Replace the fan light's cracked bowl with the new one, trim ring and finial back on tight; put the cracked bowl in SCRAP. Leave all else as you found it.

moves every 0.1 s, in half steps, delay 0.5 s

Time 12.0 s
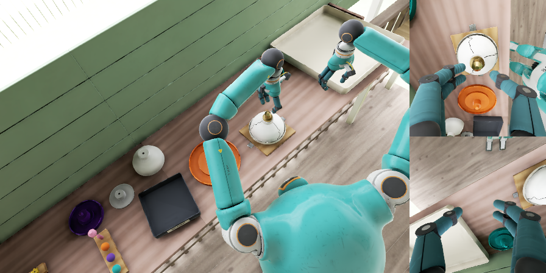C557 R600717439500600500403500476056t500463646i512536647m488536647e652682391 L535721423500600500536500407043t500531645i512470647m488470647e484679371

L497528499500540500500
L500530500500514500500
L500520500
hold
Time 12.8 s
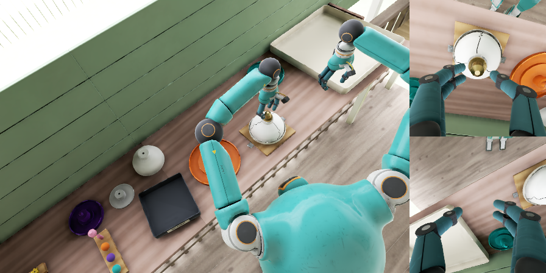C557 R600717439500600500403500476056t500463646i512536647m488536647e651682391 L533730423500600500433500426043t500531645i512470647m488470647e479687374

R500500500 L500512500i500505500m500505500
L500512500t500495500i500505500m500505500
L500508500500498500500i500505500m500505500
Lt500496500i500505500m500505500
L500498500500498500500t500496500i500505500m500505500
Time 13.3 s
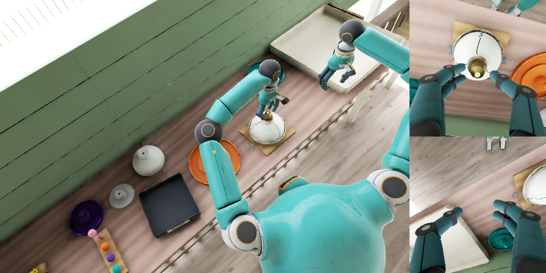C557 R600717439500600500403500476056t500463646i512536647m488536647e651682391 L533732423500600500433500426042t500530645i512471647m488471647e479688374

Lt500496500i500505500m500505500
L500500500500496500500t500496500i500505500m500505500
L500500500500494500500t500501500i500505500m500505500
L500500500500490500500i500500499m500505500
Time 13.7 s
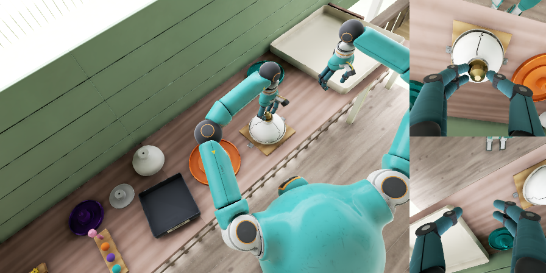C557 R600717439500600500403500476056t500463646i512536647m488536647e651682391 L533734423500600500433500426029t500524645i512478647m488478647e478689374

L500500500500482500500t500493498i500505498m500505498
L499500498500468500500t500479492i500514494m500513494
L499500498500452500500t500475489i500518493m500516492
L500500500500424500500t500475488i500519492m500518492e503486495
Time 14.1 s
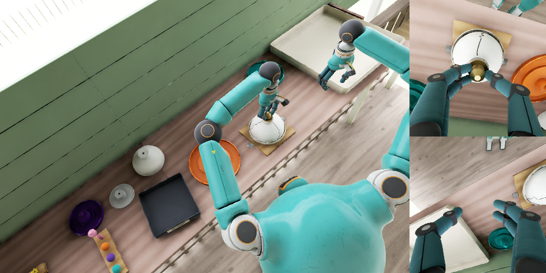C557 R600717439500600500403500476056t500463646i512536647m488536647e651682391 L533734423500600500435500424021t500521646i512482647m488483647e478689374

L500498500500400500500t500474487i500521491m500520491
L500498500500390500500t500471485i500523490m500522490
L501498502500388500500t500470484i500524489m500523489
L501498502500388500500e504480492
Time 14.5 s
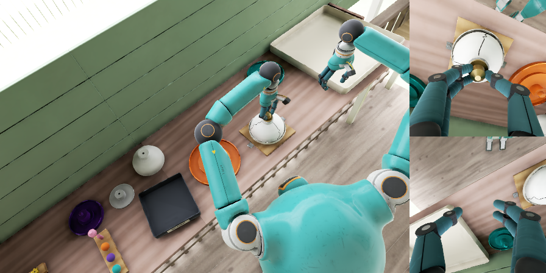C557 R600717439500600500403500476056t500463646i512536647m488536647e651682391 L533734423500600500446500416018t500519645i512484646m488485647e478689374

L501498502500388500500t500470483
L501498502500388500500
L499498503500388500500
L499498503501390502500e507478489
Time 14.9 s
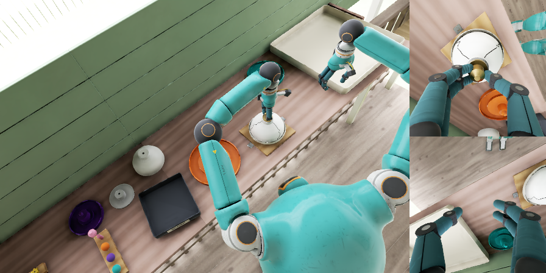C557 R600717439500600500403500476056t500463646i512536647m488536647e652682391 L533734422500600500511500401016t500518645i512484646m488486646e479686373

L499498503501390502500
L497498503500388500500
L497498503500388500500
L496498501501388502500e511476488
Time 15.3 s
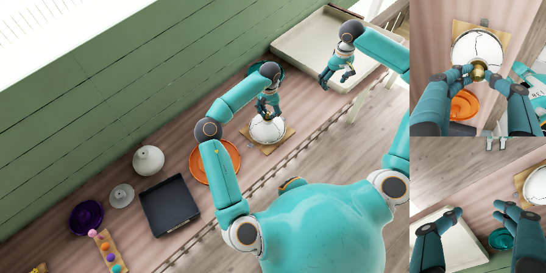C557 R600717439500600500403500476056t500463646i512536647m488536647e652682391 L533734422500600499575500433016t500518645i512484646m488486646e480682372

L496498501501388502500
L496498501500388500500
L496498501500388500500
L496498499501390502500e514474485
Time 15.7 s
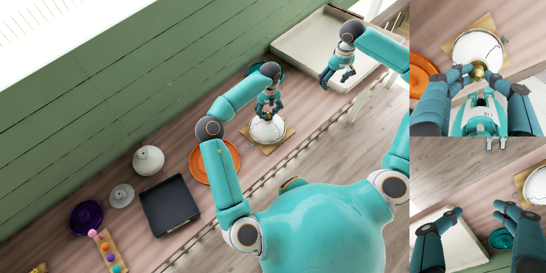C557 R600717439500600500403500476056t500463646i512536647m488536647e652682391 L534734422500600500598500521016t500518645i512484646m488486646e481678370

L496498499501388502500
L496498499500388500500
L496498499500390500500
L497500497500390500500
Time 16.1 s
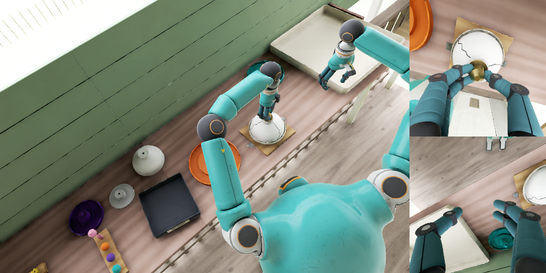C557 R600717439500600500403500476056t500463646i512536647m488536647e652682391 L534734423500600500550500587016t500518645i512484646m488486646e483674368

L497498497499388503500e526474483
L497498497498388501500
L497500497500388500500
L499500496501390502500
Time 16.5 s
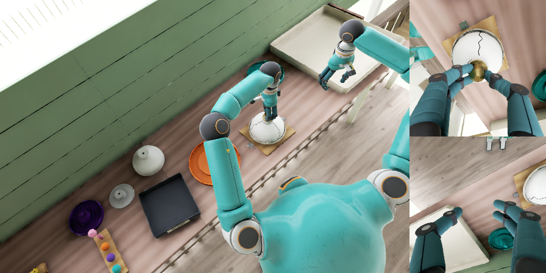C557 R600717439500600500403500476056t500463646i512536647m488536647e651682391 L534734423500600500479500598016t500518645i512484646m488486646e486669365

L499500498499390503500
L499500498500388500500
L499500498500396500500
L499500498500436500500
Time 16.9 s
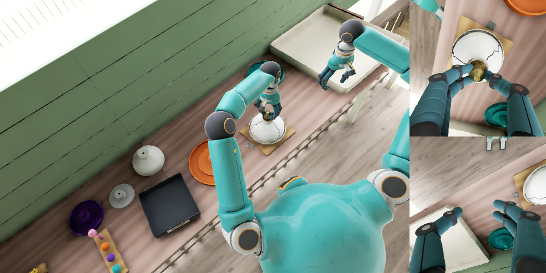C557 R600717439500600500403500476056t500463646i512536647m488536647e651682391 L533734423500600500409500541016t500518645i512484646m488486646e491664362

L500500500500476500500
hold
hold
L500500500500502500500t500477489i500519492m500518492
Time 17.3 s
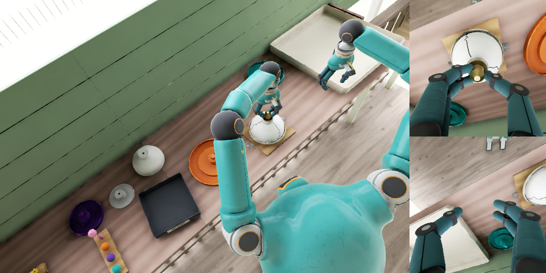C557 R600717439500600500403500476056t500463646i512536647m488536647e651682391 L533734423500600500408500460016t500518644i512484646m488486646e496660360

L500500500500504500500t500492497i500507498m500506498
Lt500501500i500499500m500499500
L500500500501506502500t500502500i500498500m500498500
L500500500500528500500t500503500i500497500m500497500
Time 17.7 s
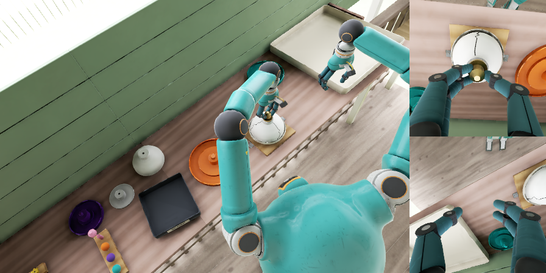C557 R600717439500600500403500476056t500463646i512536647m488536647e651682391 L533734423500600500424500435016t500518644i512484646m488486646e499659359

L500500500500554500500t500503500i500496500m500496500
L500500500500580500500t500506500i500493500m500491500
L501500497500600500500t500503500i500495500m500491500e480510511
L499500498500608500500m500495500
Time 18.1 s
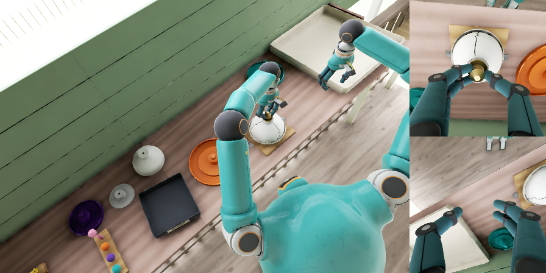C557 R600717439500600500403500476056t500463646i512536647m488536647e651682391 L533733423500600500423500436018t500519645i512483646m488485646e498659359

L500500500500610500500
L500502500498610501500
L501500502500610500500t500500501
L500498500500612500500
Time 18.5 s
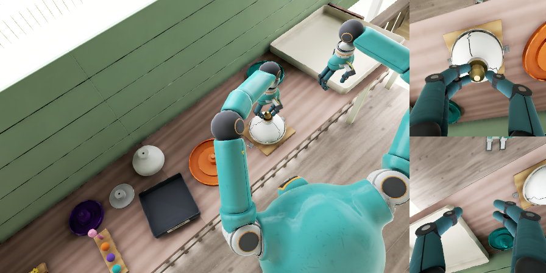C557 R600717439500600500403500476056t500463646i512536647m488536647e651682391 L533733423500600500408500461025t500522645i512479647m488482646e495661360

L500498500500612500500
L500500500500610500500e486520513
L500500500500610500500
L500500500499610498500
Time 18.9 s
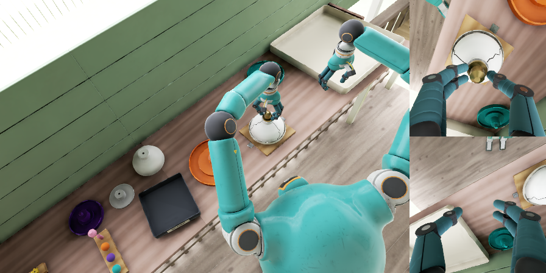C557 R600717439500600500403500476056t500463646i512536647m488536647e652682391 L533734423500600500413500549033t500525645i512475647m488475646e490665363

L500500500500610500500e489518510
L500500500500610500500
L502500499500612500500
L500502500500610500500
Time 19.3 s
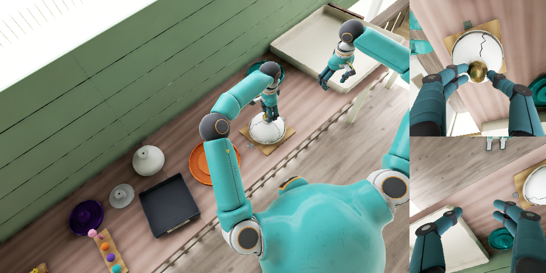C557 R600717439500600500403500476056t500463646i512536647m488536647e651682391 L533733423500600500478500598033t500525646i512475647m488475646e486670366

L500500500500610500500
L500500500500610500500e494514506
L500500500500612500500
L500500500500612500500
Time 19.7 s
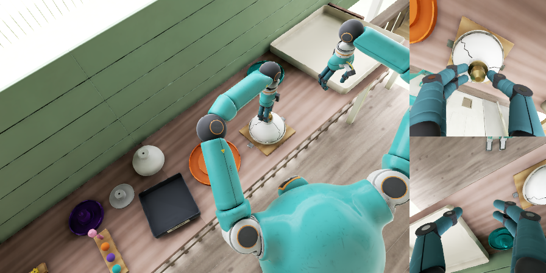C557 R600716439500600500403500476056t500463646i512536647m488536647e651682391 L533733423500600500557500582033t500525646i512475647m488475646e483674368

L500500500500610500500
L500500500500610500500
L500500500500610500500
L500500500500610500500e497512505
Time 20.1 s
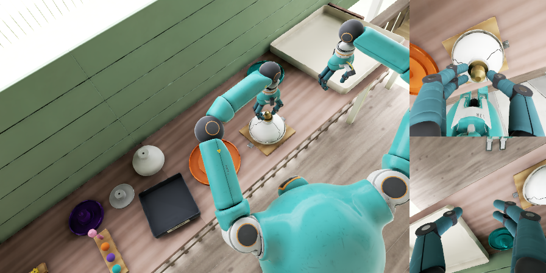C557 R600717439500600500403500476056t500463646i512536647m488536647e651682391 L533734423500600500599500513033t500525646i512475647m488475646e481678370

L500500500500612500500
L500500500500612500500
L500502500500610500500
L500500500500610500500
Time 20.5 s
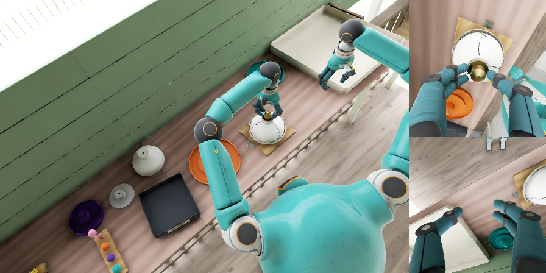C557 R600717439500600500403500476056t500463646i512536647m488536647e651682391 L533733423500600500576500435033t500525646i512475647m488475646e479683372

L500500500500604500500
L500500500500566500500
hold
hold
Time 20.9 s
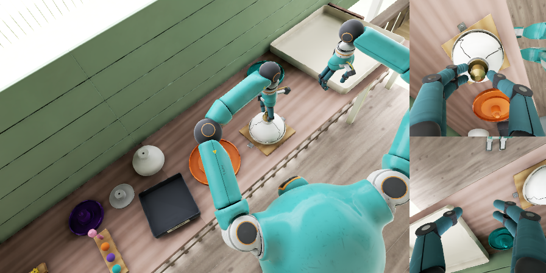C557 R600717439500600500403500476056t500463646i512536647m488536647e651682391 L533734423500600500513500401033t500525646i512475647m488475646e478686373

hold
Lt500494500i500505500m500504500
hold
Lt500494500i500505500m500504500
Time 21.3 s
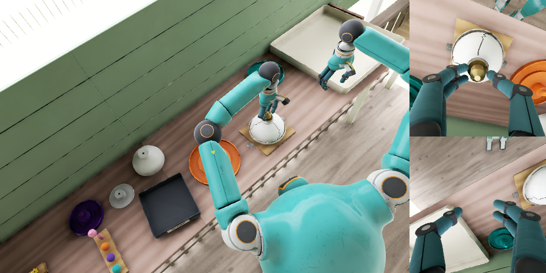C557 R600717439500600500403500476056t500463646i512536647m488536647e651682391 L533734423500600500438500421033t500525646i512475647m488475646e478690375

Lt500494500i500505500m500504500
L502500499500498500500t500499499i500505500m500504500e501492497
Lt500500499i500505500m500504500
L501500502500496500500i500500499m500504500
L500500500500490500500m500504500
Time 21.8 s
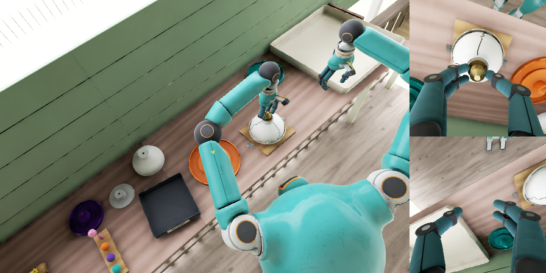C557 R600717439500600500403500476056t500463646i512536647m488536647e651682391 L533734423500600500437500422026t500521646i512478647m488478646e478690375

L500500500500472500500i500499500m500505500
L500500500500452500500t500497499i500502500m500501500
L500500500500426500500t500492498i500506499m500504498
L502500499500406500500m500504498
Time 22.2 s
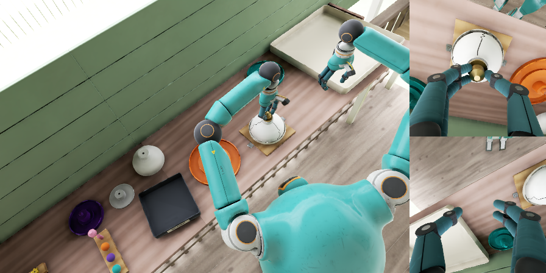C557 R600717439500600500403500476056t500463646i512536647m488536647e651682391 L533734423500600500438500422021t500520646i512482647m488482646e478688374

L502500499500396500500t500491497i500506498m500505498
L500498500500396500500t500490497i500506498m500506498e504480492
L501498502500396500500t500489495i500508497m500507497
L501498502500394500500t500490496i500507497
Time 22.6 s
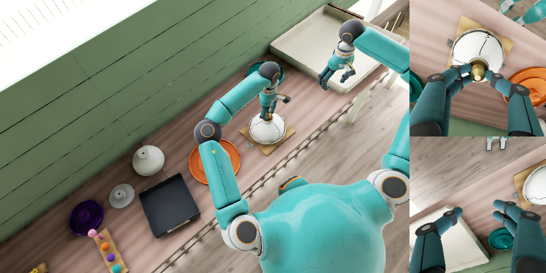C557 R600717439500600500403500476056t500463646i512536647m488536647e651682391 L533734423500600500451500413021t500521646i512481646m488484647e478688374

L501500502500394500500t500488495i500508497m500507497
L501498502500394500500t500487495i500509497m500508497
L499498503500394500500t500485495i500510497m500509497e506480492
L499498503500396500500
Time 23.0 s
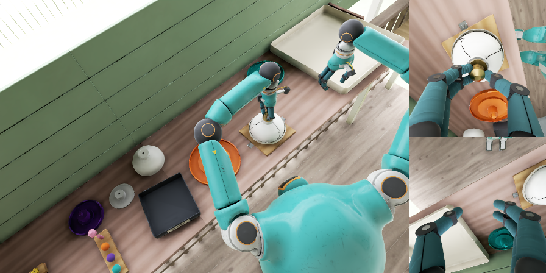C557 R600717439500600500403500476056t500463646i512536647m488536647e651682391 L533734422500600500528500404018t500519645i512483646m488485646e479685373

L499498503501396502500
L497498503501394502500t500486494
L497498503500394500500e507478489
L497500503500394500500
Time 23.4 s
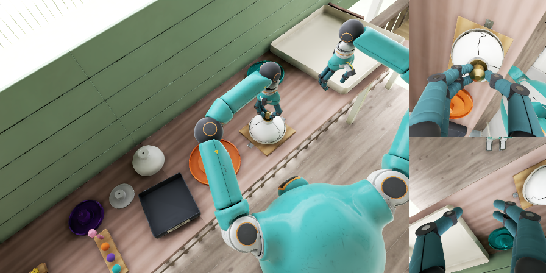C557 R600717439500600500403500476056t500463646i512536647m488536647e651682391 L533734422500600500588500452018t500519645i512483646m488486646e480682372

L496498501501394502500
L496498501501396502500
L496500501500396500500
L496500499500394500500e513476487
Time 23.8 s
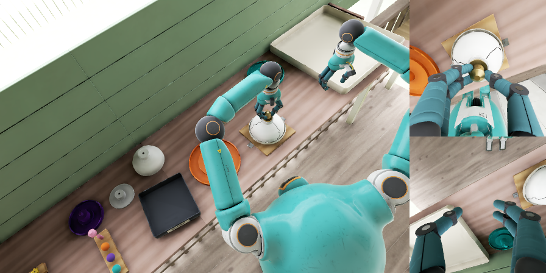C557 R600717439500600500403500476056t500463646i512536647m488536647e652682391 L534733422500600500596500528017t500519645i512483646m488485646e481678370

L496498499501394502500
L496500499501394502500
L496500499500396500500
L495500497500396500500
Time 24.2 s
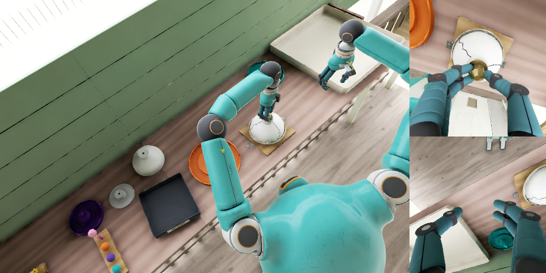C557 R600717439500600500403500476056t500463646i512536647m488536647e652682391 L534733423500600500548500588017t500519645i512483646m488485646e483674368

L497500497498394501500
L497500497498394501500e523478486
L497500497499396503500
L499500496501396502500
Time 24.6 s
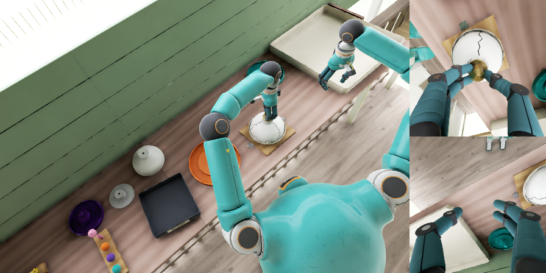C557 R600717439500600500403500476056t500463646i512536647m488536647e651682391 L534733423500600500471500596017t500519645i512483646m488485646e486669365

L499500496500394500500
L499500496500394500500
L499500498498396501500
L499500498498404501500
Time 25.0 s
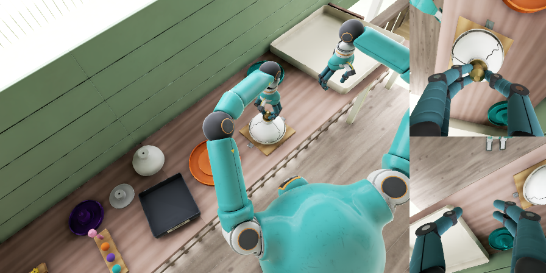C557 R600717439500600500403500476056t500463646i512536647m488536647e651682391 L533733423501600500411500546017t500519645i512483646m488485646e490665363

L499500498500440500500t500489496i500509497m500508497
L499500498500478500500t500491497i500508497m500506497
hold
hold
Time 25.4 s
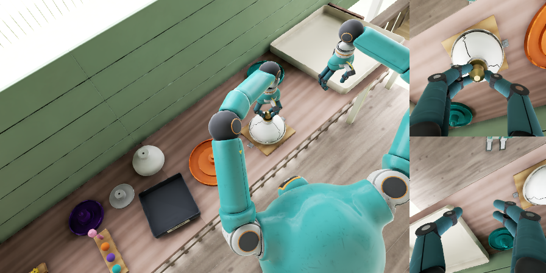C557 R600717439500600500403500476056t500463646i512536647m488536647e651682391 L533733423500600500405500470017t500518645i512483646m488485646e495661360

L502500499501502502500t500493498i500506498m500505499
L502500499500508500500t500498500i500502500m500502500
L500500500500530500500t500501500i500499500m500499500
L500500500500554500500t500502500i500498500m500498500
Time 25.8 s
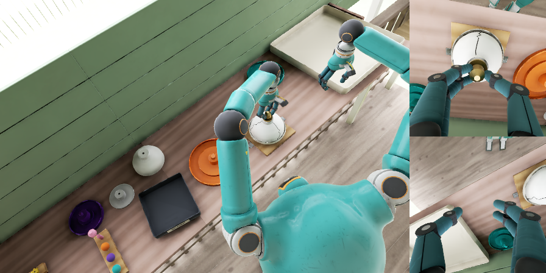C557 R600717439500600500403500476056t500463646i512536647m488536647e651682391 L533733423500600500428500430018t500519645i512483646m488485646e498659359

L501500497500578500500t500503500i500497500m500496500e484508508
L501502497500596500500t500504500i500496500m500495500
L500500500500602500500t500504500i500495500m500492500
L498498501500604500500
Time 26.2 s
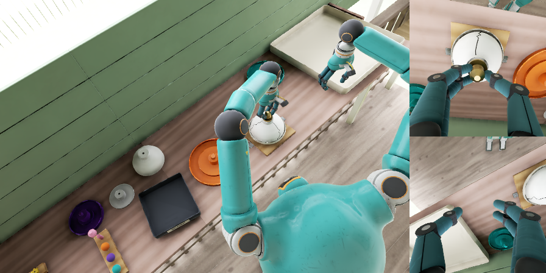C557 R600717439500600500403500476056t500463646i512536647m488536647e651682391 L533733423500600500427500432019t500519645i512483646m488485646e498659359

L500500500500604500500m500496501
L500500500500604500500
L500500500500604500500e482516510
L501500502500606500500
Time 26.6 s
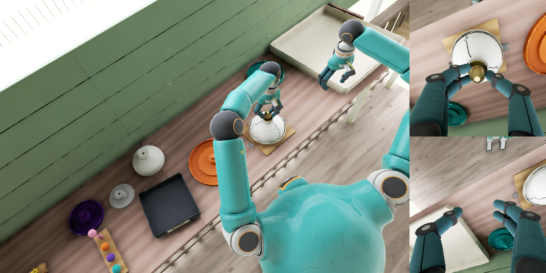C557 R600717439500600500403500476056t500463646i512536647m488536647e651682391 L533733423500600500402500480025t500523646i512479647m488481646e495661360

L500500500498606501500
L500498500500604500500
L500500500500604500500
L500500500500604500500
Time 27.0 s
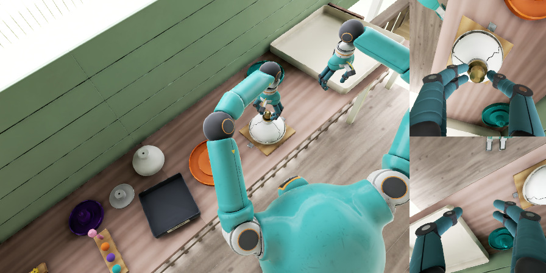C557 R600717439500600500403500476056t500463646i512536647m488536647e652682391 L533733423500600500417500555033t500525646i512476647m488475647e489666363

L500500500499604498500e491516510
L500500500500604500500
L500500500500606500500
L500502500500606500500
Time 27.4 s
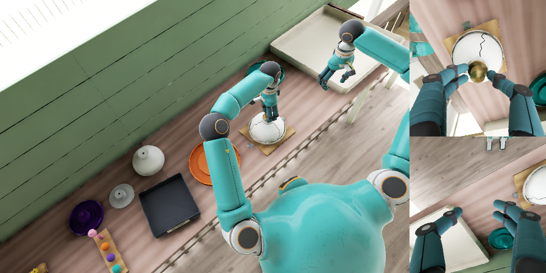C557 R600717439500600500403500476056t500463646i512536647m488536647e652682391 L533733423500600500481500598033t500525646i512476647m488475647e485670366

L501500502500604500500
L500500500500604500500
L500500500500604500500e494514506
L500500500500604500500
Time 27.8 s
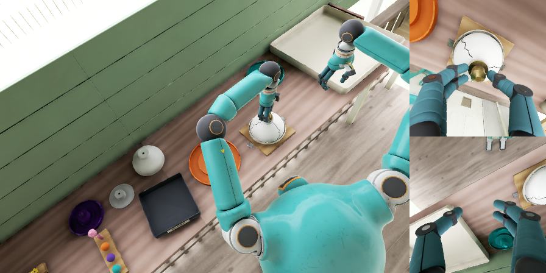C557 R600716439500600500403500476056t500463646i512536647m488536647e652682391 L533733423500600500556500583033t500525646i512476647m488475647e483674368

L500500500500606500500
L500500500500606500500
L500500500500604500500
L500500500500604500500e500512506
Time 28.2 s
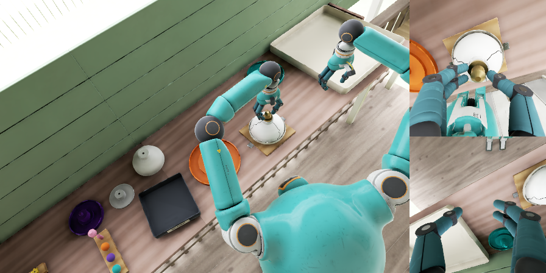C557 R600717439500600500403500476056t500463646i512536647m488536647e651682391 L533733423500600500598500518033t500525646i512476647m488475647e481679370

L500500500500606500500
L500500500500606500500
L500502500498604501500
L500500500500604500500
